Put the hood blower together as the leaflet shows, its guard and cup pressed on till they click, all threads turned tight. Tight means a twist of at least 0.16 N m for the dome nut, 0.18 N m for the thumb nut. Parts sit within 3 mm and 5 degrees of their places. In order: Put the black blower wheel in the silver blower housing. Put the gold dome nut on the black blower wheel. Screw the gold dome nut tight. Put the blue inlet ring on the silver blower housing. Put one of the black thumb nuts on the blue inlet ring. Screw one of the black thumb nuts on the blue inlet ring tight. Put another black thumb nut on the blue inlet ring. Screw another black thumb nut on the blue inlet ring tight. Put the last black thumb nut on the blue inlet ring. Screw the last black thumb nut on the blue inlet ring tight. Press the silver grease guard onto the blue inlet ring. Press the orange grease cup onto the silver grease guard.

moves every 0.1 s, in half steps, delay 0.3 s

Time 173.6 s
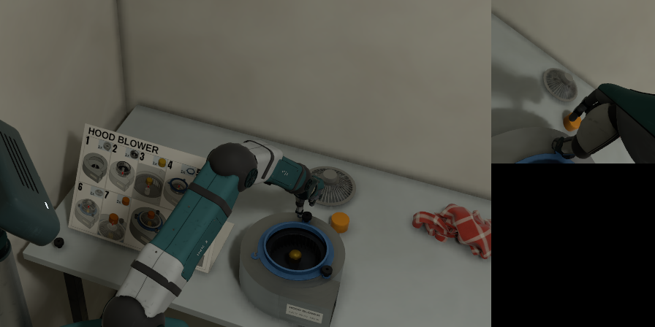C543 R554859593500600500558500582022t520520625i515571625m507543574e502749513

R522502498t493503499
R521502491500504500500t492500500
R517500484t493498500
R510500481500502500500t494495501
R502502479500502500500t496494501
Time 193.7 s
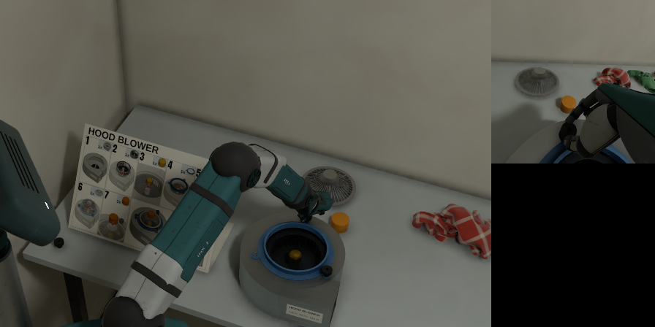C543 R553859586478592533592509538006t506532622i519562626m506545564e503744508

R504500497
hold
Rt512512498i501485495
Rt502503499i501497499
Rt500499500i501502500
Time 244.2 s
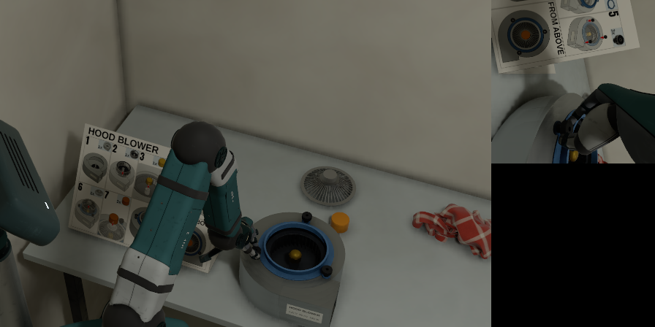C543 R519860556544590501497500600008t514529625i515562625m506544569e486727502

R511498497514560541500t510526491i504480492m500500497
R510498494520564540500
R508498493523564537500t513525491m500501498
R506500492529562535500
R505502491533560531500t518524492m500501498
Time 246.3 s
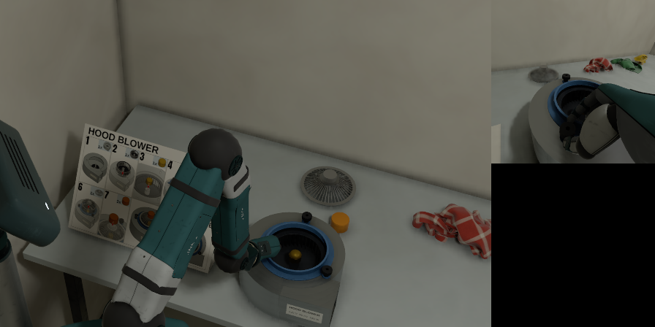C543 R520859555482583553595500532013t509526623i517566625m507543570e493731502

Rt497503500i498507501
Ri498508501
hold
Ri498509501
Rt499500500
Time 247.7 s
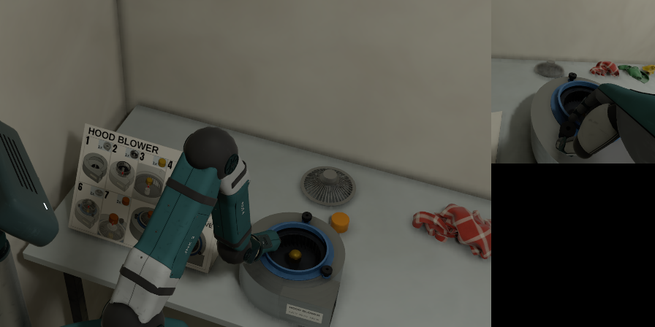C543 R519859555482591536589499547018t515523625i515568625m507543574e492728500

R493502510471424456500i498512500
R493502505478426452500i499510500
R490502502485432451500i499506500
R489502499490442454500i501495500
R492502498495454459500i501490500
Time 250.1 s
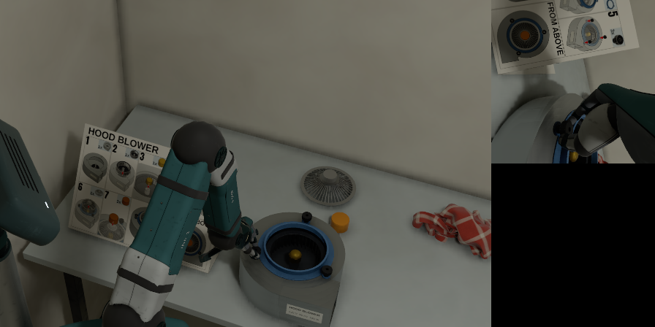C543 R518860556544590501498499600009t514529624i516562625m507544568e486727502

R510498498513556541500t507523492m500500497
R511498497517562541500
R510498494521564541500t512523493m500501498
R509500491526564536500t516523493
R508500489531562532500
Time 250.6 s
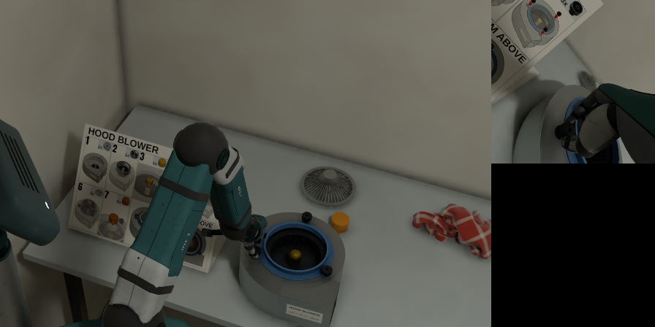C543 R519860556508600498542499591008t507529623i518561625m507544564e487726500

R506502489534558529500t518523493
R506504489536552526500
R506504489536544521500t516522493
R503504490535534516500t517522493
R504502493524524510500t519522492
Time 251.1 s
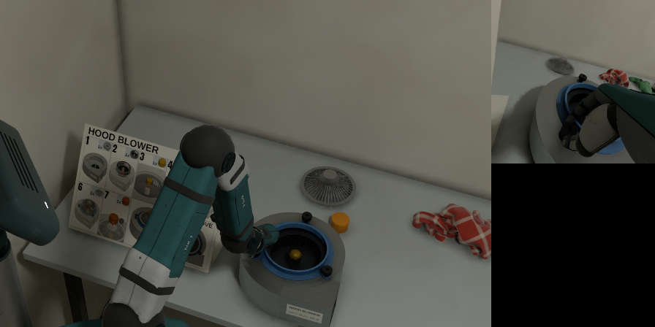C543 R519859556482594529585500553007t508531623i518561625m507545563e490727499

R505502494512512504500
hold
hold
hold
hold
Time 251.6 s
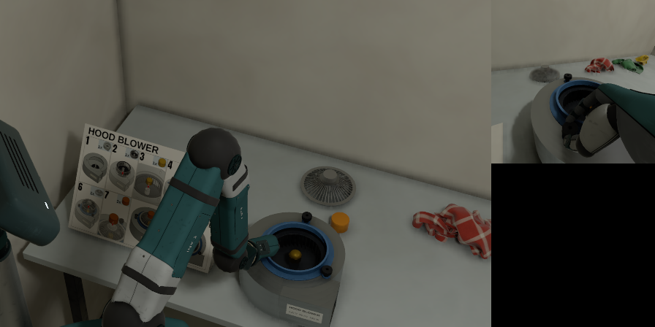C543 R519859555482583552594500533007t507532623i518563626m507545563e493731502

Rt510510498i500488496
Rt500500501i500499500
Rt500498500i500502500
Rt501496500i500504500
Rt504493500i499507499m500499503
Rt507492501i498507499m500499506
Rt508494502i497504500
Rt505498501i497504500m500500506
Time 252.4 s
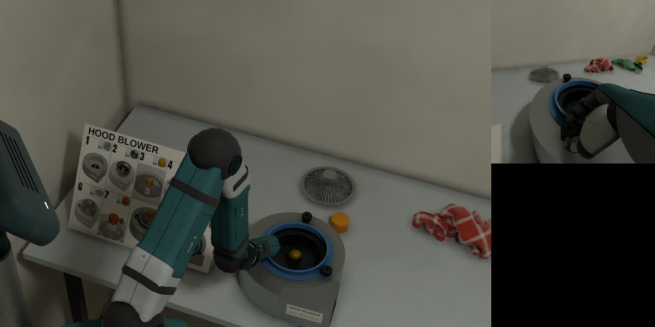C543 R519860555482583552594500533012t506528623i519566626m507545563e493731502

Ri498504501m499500506
Rt501501500i497505500
Ri497506501
Rm500500501
Ri497507501
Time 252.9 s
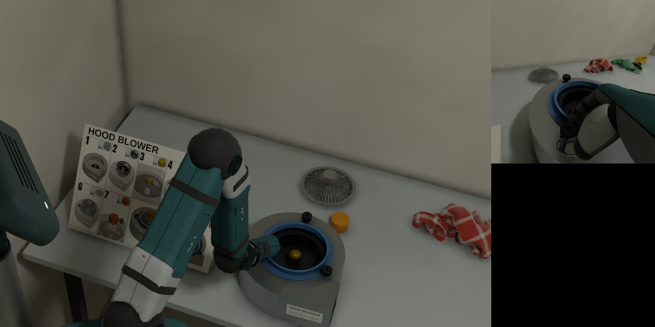C543 R519859555482583553595499533018t514522624i516568625m506543572e494731502

hold
Ri498508501
R503490499i498508501
R502464501i498509501
R510448507496496498500t501489500i499518499
R523448517489490492500i501509499
R538460527481484488500i501504499
R546478533479480484500t500496500i501498500
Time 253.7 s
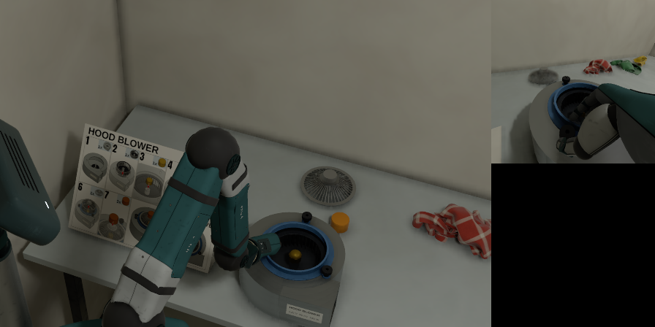C543 R520856555482583553595500533021t515523624i514575626m506543574e492728499

R549488535477476483500
R549492535477476483500
R549492532477476483500
R549492532478476486500
R548494534478476486500
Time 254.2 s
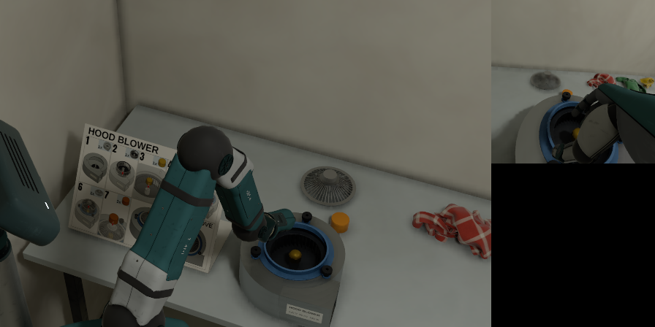C543 R530847561486592535588495547036t515512624i515583625m506543574e490723494

R548494534479474484500
R547492531481476485500
R542492527483478489500
R532496521487482491500
R521498516492488494500
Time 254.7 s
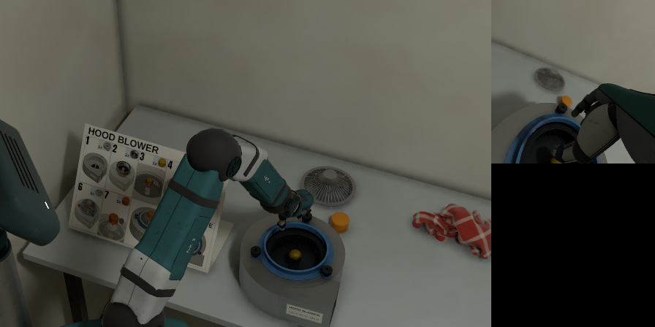C543 R543846570494599512573496568036t515511624i515582625m506543574e494727497

R511498508495492497500
hold
hold
hold
hold
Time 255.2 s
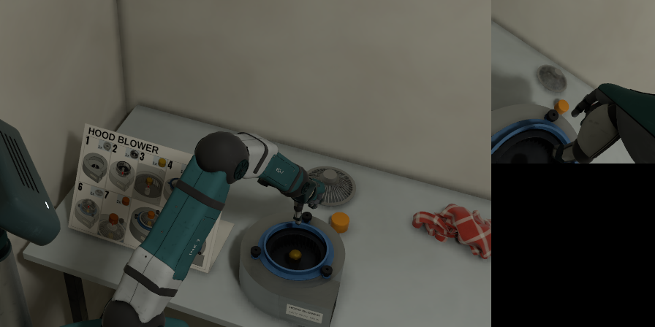C543 R551845575500600500562500579036t515511624i515582625m506543574e497731500

B503500500
B513500500
R501502503500500500500 B527500499
B541500499
B550500500
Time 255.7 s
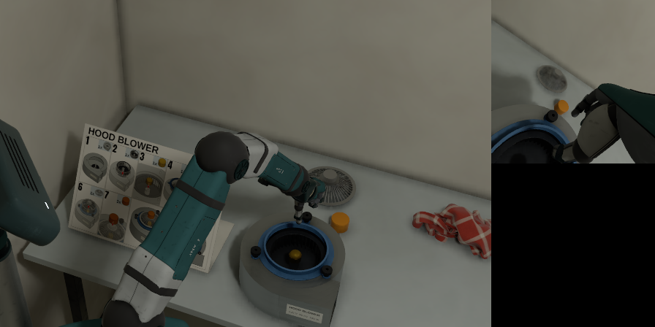C543 R551844576500600500562500579036t515511624i515582625m506543574e497731500

B556500500
B560500499
R500500500 B559500499
B553500499
B544500499
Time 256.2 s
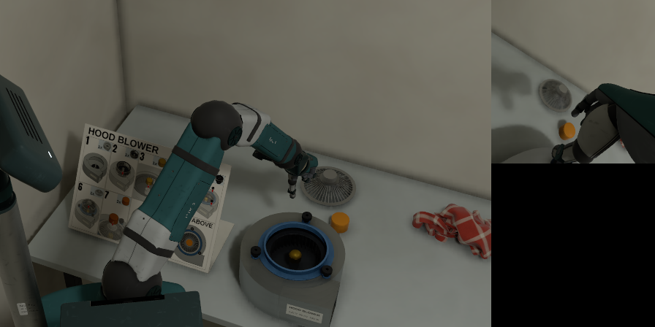C543 R548844601500600500562500579036t515511624i515582625m506543574e493731523

B533500500
B520500500
hold
hold
hold
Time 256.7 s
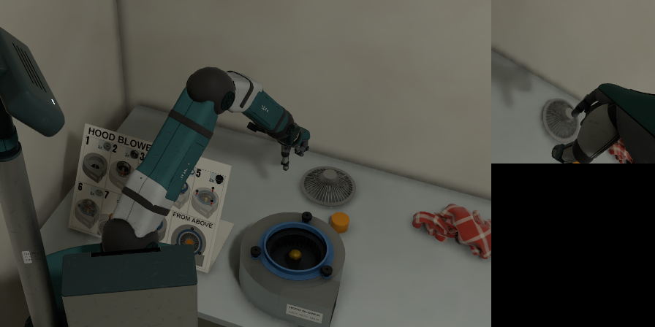C543 R545845625500600500562500578036t515511624i515582625m506543574e490731549

hold
hold
hold
hold
hold
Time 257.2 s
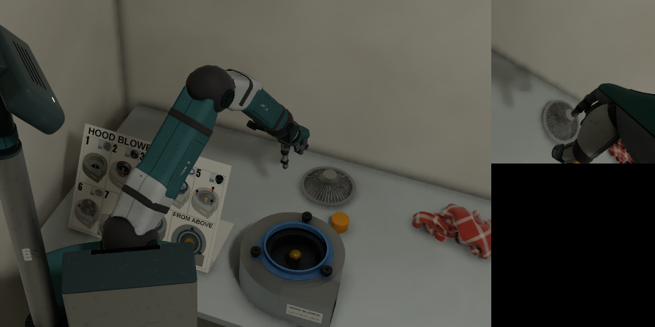C543 R544845626500600500562500578036t515511624i515582625m506543574e490731551

R515510510
R534522522500502500500
R554534535500504500500
R567542544500504500500
R573546547500504500500
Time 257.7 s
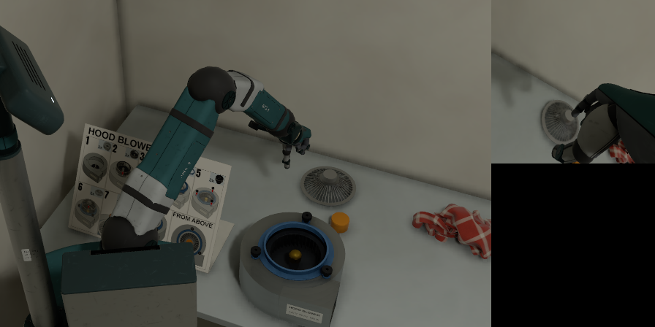C543 R547846627500600500562500578036t515511624i515582625m506543574e490732551

R576548549501504498500
R574546545503504499500
R566542541503504499500
R550530530
R533520519501502498500
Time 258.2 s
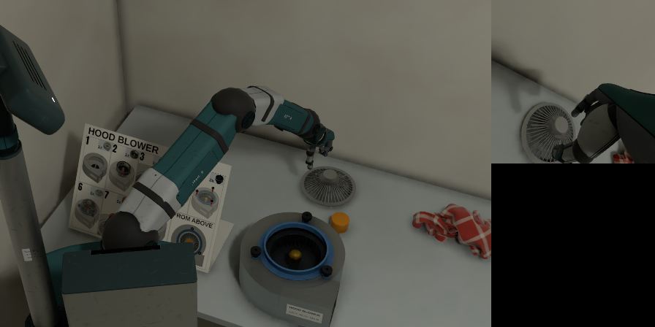C543 R565858639500600499565501576036t515511624i515582625m506543574e501752560

R518508509
R507502504
hold
hold
R498524499
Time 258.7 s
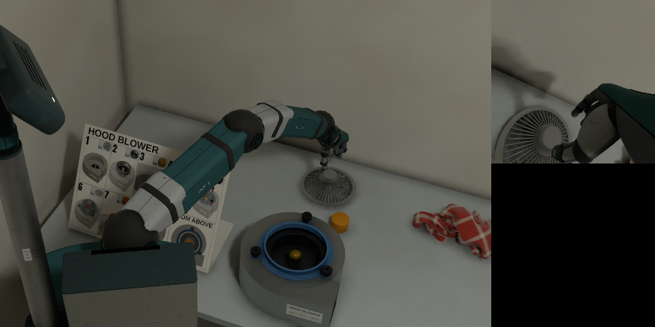C543 R575864645500600499567501574036t515511624i515582625m506543574e507770564

R498548499
R498554499
R500546500
R500538500
R500528500
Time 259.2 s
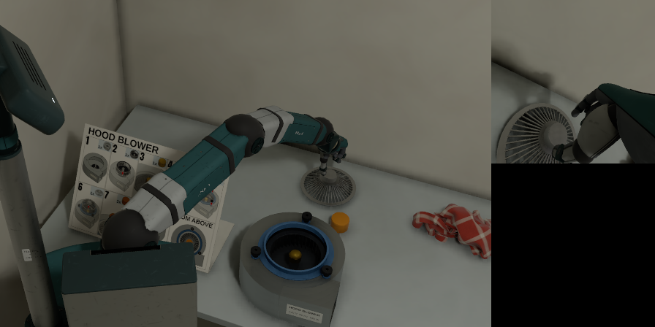C543 R575871645500600499567501574036t515511624i515582625m506543574e507773565

R500516500
hold
hold
Rt500505500i501495500
hold
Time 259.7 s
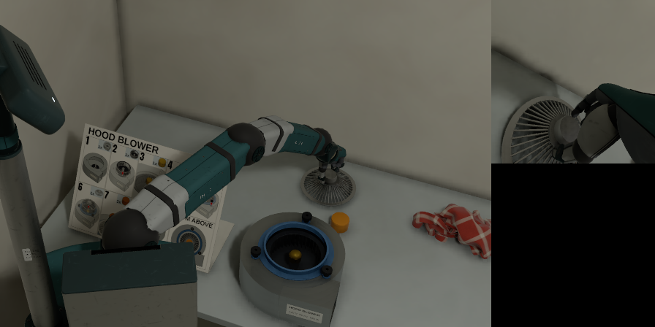C543 R575879645500600500567500574036t515511624i515582625m506543574e508781565

Rt500505500i500495500
Rt500504500i500495500
Rt500504500
Ri500496500
Rt500504500i500496500
Rt500499500i500496500
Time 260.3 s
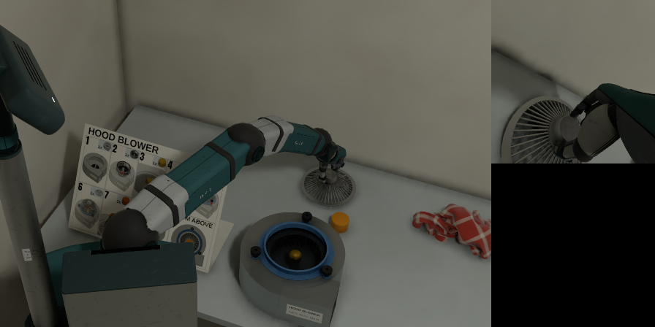C543 R575879645500600500567500574028t515517624i515576625m506543574e508780565

Rt500502500i500498500
Rt501509499i501492499m500500498
Rt501516497i501487497m500500497
Rt501518496i502485496m500500497
Rt501518496i502483496m500500497
Rm500500497
Rm500500497
Rm500500497
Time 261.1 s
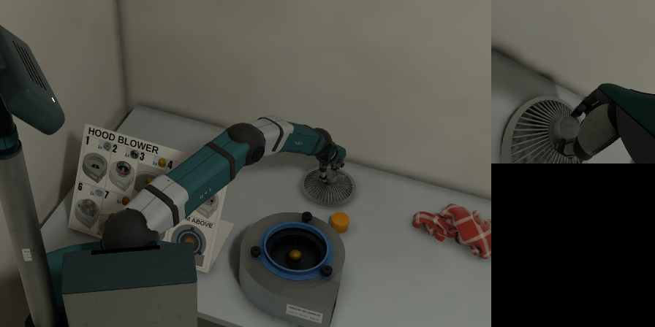C543 R575879645500600500567500574022t515520624i515572625m506543571e508780565

hold
Rm500500497
hold
R500496500m500500497
R498474499
R497448496
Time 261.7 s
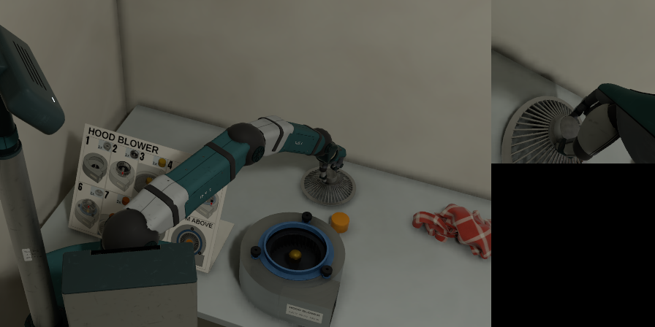C543 R575879645500600500567500574022t515521624i516572625m506544566e508780565

R494428486m500501499
R491420473500502500500
R484422453500504500500
R475430435500504500500
R472434424499504502500
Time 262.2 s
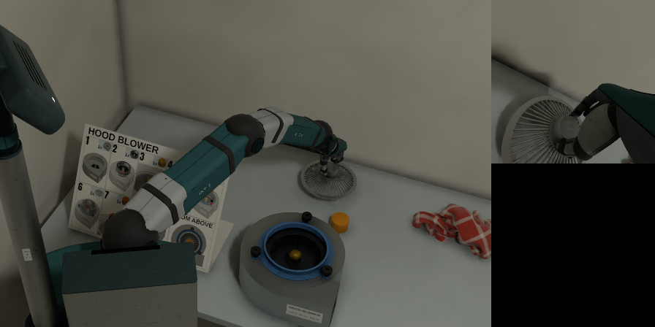C543 R575869644500600500567500574022t515521624i516572625m506544563e507771564

R470438419499506502500
R471442417499506502500
R472444415497506501500
R471448413497508501500
R468454409499508502500
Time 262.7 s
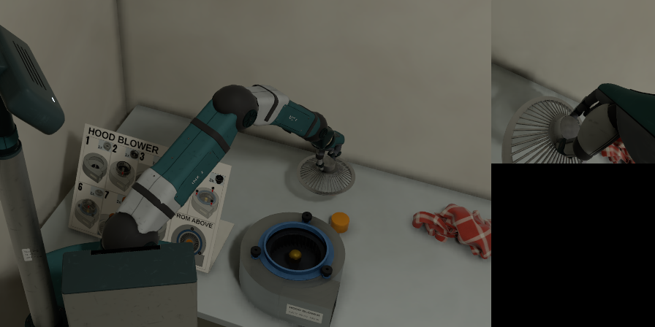C543 R568850627501600501570499571022t515521624i516572625m506545563e501743553

R467462408499508502500
R468468406499510502500
R468478405497510501500
R468484402497510501500
R467492399499512502500
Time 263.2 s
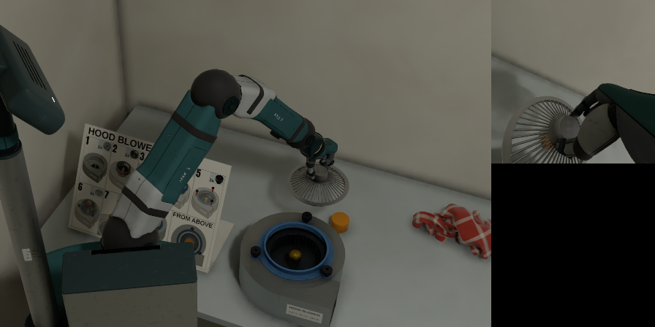C543 R559836603501600501575499566022t515521624i516572625m506545563e491724538

R467500399499514502500
R468508402499514502500
R471516408497512501500
R481526433497510501500
R490532459
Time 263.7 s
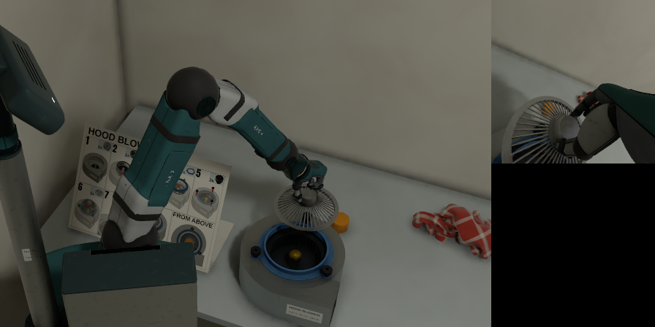C543 R550833577501600501582499557022t515521624i516572625m506545563e481713524

R497522480
R499508493500502500500
hold
hold
hold
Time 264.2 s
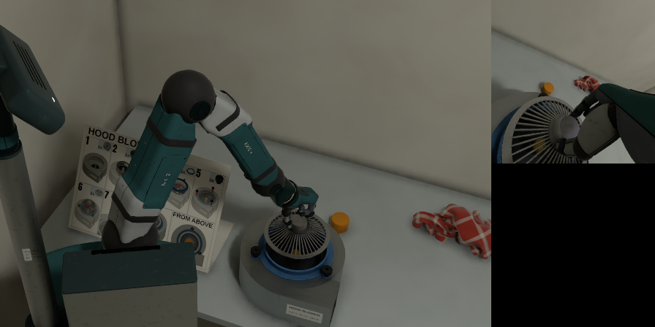C543 R544839562500600500586500551022t515521624i516572625m506545563e481712520

hold
R504518497
R505538498
R504538500
R503530499
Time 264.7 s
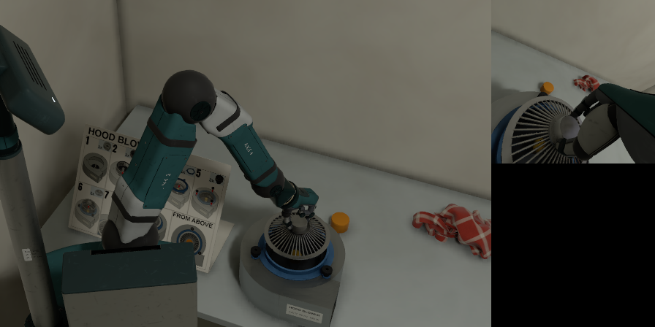C543 R545839561501600500586500551022t515521624i516572625m506545563e481712520

R499524497
R498520499
R500512500
R500506500
hold
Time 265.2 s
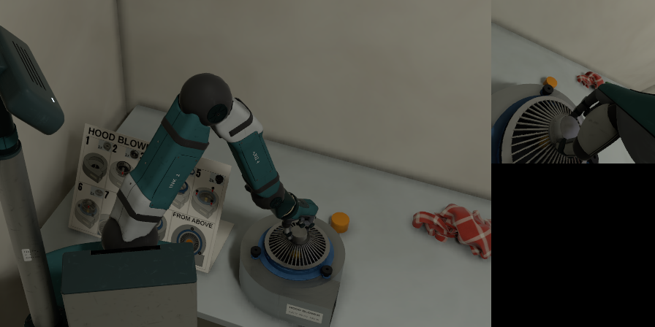C543 R545849561501600500586500551022t515521624i516572625m506545563e489716524

hold
R501510498t502528492i503475492m500500501
R501514498t503536488i504467488
R501518498t503537487
R500524500i502467487m500501499
R499522506t504536487
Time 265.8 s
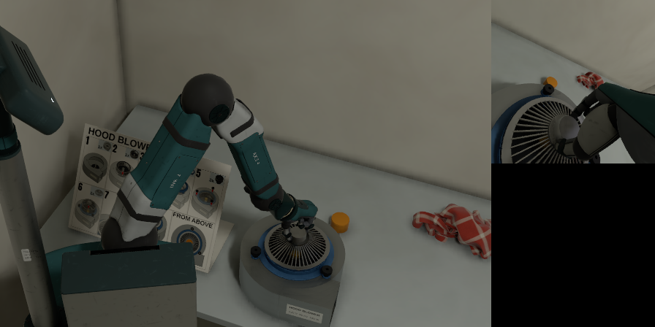C543 R545849561502600500586498551022t516520624i516571625m506545563e490717525

R497524505
hold
hold
hold
R501514494t509538488
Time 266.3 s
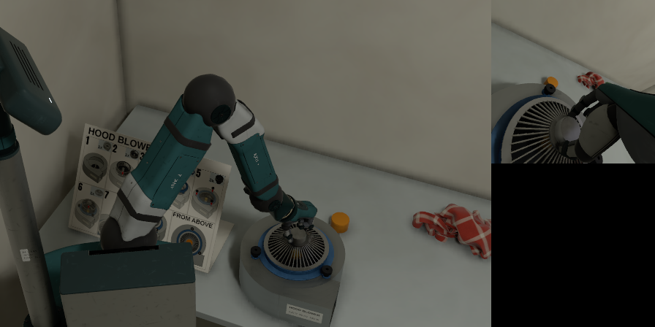C543 R545850562502600501586498551022t509520624i520568625m506545562e491718526

R501506494
R503498495
R503490495
R502490496
hold
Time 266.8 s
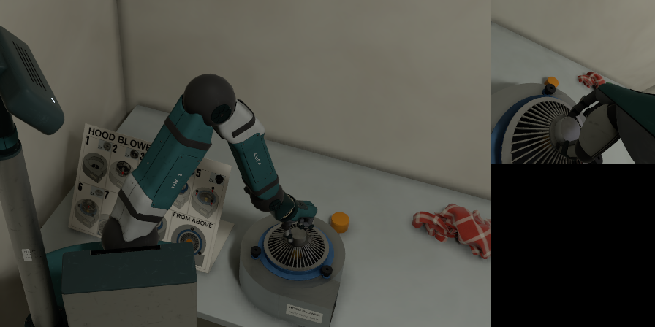C543 R545850562501600500586499551022t509520624i519569625m506546562e490718525

hold
Rt504519496i500482495
Rt499500500i500499500
Rt500498500i500502500
Rt500497500i500504500
Rt502490499i499511500m500499503
Rt505490500i498513500m500498507
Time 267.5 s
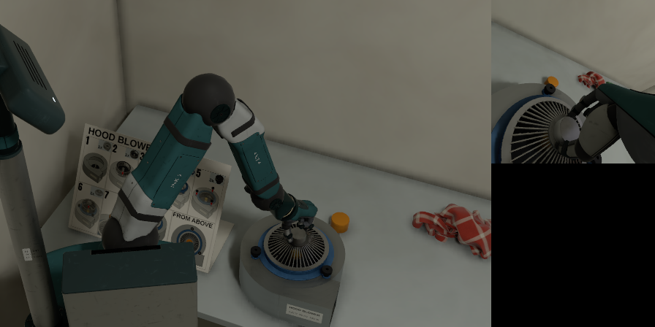C543 R545850562501600500586499551024t509519624i520570626m506546562e490717525

Rt505494500i497508500m500498507
Rt504499501i497502500m500499507
Rt502502501m500500505
Rt501502500m500500504
Ri499500500
